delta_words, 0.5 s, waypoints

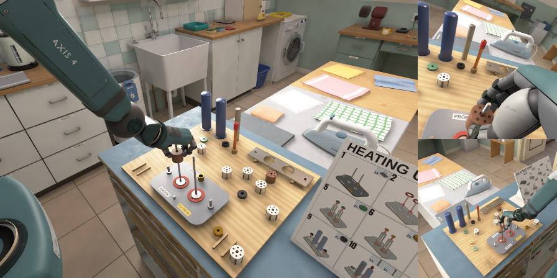R -99 435 518, -13 94 31, 93 0 38, 26, tips 16 25 124, 24 66 126, 6 66 125. Base. Camera 592, -1 60 80, 100 2 0

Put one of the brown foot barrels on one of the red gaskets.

R down 85 tipaway 0 close 14t501513496i499491498m501496498 B500500500
